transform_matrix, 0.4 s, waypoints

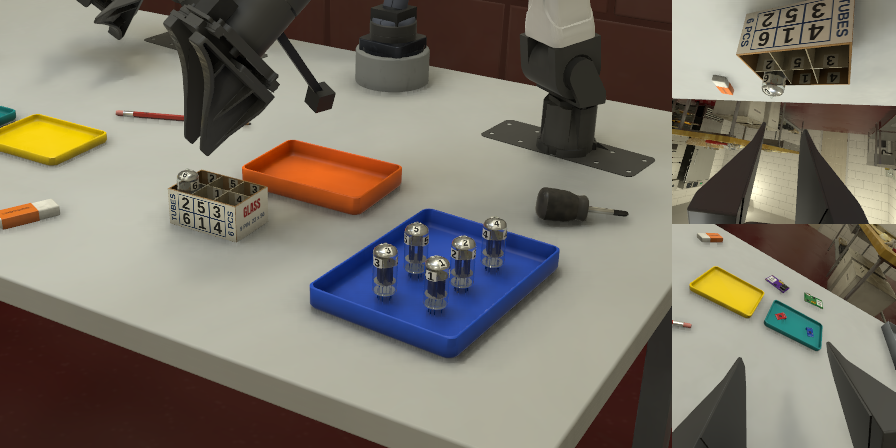R 273 -316 117, 92 18 -35, 36 -73 58, 75. L 475 120 95, 71 -26 -66, 35 94 0, 33. Camera 1183 859 506, -70 -56 -45, -63 78 0
right matrix: 0.149 0.359 0.921 0.273 0.661 -0.729 0.178 -0.316 0.735 0.583 -0.346 0.117; gripper: 0.075
left matrix: -0.615 0.345 0.709 0.475 0.228 0.939 -0.259 0.120 -0.755 0.002 -0.655 0.095; gripper: 0.033

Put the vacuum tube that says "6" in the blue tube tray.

right matrix: 0.149 0.360 0.921 0.273 0.661 -0.729 0.178 -0.316 0.735 0.583 -0.346 0.117
left matrix: -0.608 0.369 0.703 0.479 0.245 0.929 -0.275 0.106 -0.755 0.005 -0.655 0.077
